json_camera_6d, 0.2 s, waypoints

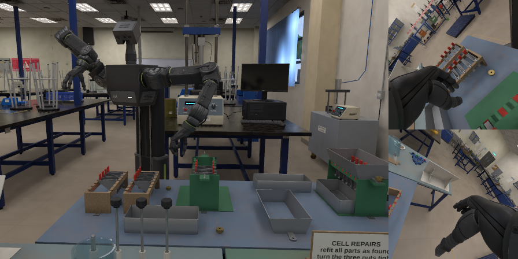R -584 -200 1521, -1 99 17, -54 14 -83, 81, tips 13 -10 103, 18 89 104, 3 90 105, -11 90 102, -24 88 86. L -66 105 1385, 7 99 12, 99 -6 -11, 18, tips 12 -24 105, 20 -54 106, 6 -55 105, -8 -34 55, -18 -33 50. Base. Camera 562, 1 -99 -17
{"right": {"position": [-0.584, -0.200, 1.521], "rotation": [0.839, 0.100, -0.534, -0.543, 0.140, -0.828], "gripper": 0.081, "thumb": [0.013, -0.010, 0.103], "index": [0.018, 0.089, 0.104], "middle": [0.003, 0.090, 0.105], "ring": [-0.011, 0.090, 0.102], "little": [-0.024, 0.088, 0.086]}, "left": {"position": [-0.066, 0.105, 1.385], "rotation": [0.101, -0.131, 0.986, 0.992, -0.056, -0.109], "gripper": 0.018, "thumb": [0.012, -0.024, 0.105], "index": [0.020, -0.054, 0.106], "middle": [0.006, -0.055, 0.105], "ring": [-0.008, -0.034, 0.055], "little": [-0.018, -0.033, 0.050]}, "base": [0.000, 0.000, 0.000]}

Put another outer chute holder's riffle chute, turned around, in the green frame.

{"right": {"position": [-0.585, -0.199, 1.520], "rotation": [0.840, 0.098, -0.534, -0.543, 0.140, -0.828], "gripper": 0.081, "thumb": [0.013, -0.010, 0.103], "index": [0.018, 0.089, 0.104], "middle": [0.003, 0.090, 0.105], "ring": [-0.011, 0.090, 0.102], "little": [-0.024, 0.088, 0.086]}, "left": {"position": [-0.154, 0.110, 1.386], "rotation": [0.085, -0.140, 0.987, 0.993, -0.068, -0.095], "gripper": 0.018, "thumb": [0.013, -0.024, 0.105], "index": [0.020, -0.054, 0.106], "middle": [0.006, -0.055, 0.105], "ring": [-0.008, -0.034, 0.055], "little": [-0.018, -0.033, 0.049]}, "base": [0.000, 0.000, 0.000]}
